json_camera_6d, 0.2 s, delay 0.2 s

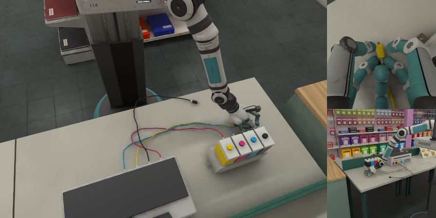R 419 90 1000, 69 61 39, -72 60 34, 26, tips 0 -29 147, 27 -9 147, 7 10 147, 12 -17 93, -13 -4 147. Camera 897, 4 -53 -85
{"arm": {"position": [0.419, 0.090, 1.000], "rotation": [0.027, 0.514, -0.857, -0.725, 0.601, 0.338], "gripper": 0.026, "thumb": [0.000, -0.029, 0.147], "index": [0.027, -0.009, 0.147], "middle": [0.007, 0.010, 0.147], "ring": [0.012, -0.017, 0.093], "little": [-0.013, -0.004, 0.147]}}

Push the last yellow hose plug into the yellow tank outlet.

{"arm": {"position": [0.418, 0.090, 1.002], "rotation": [0.028, 0.516, -0.856, -0.727, 0.599, 0.337], "gripper": 0.009, "thumb": [0.000, -0.029, 0.147], "index": [0.028, -0.008, 0.146], "middle": [-0.001, -0.001, 0.139], "ring": [0.013, -0.017, 0.093], "little": [0.000, 0.001, 0.139]}}
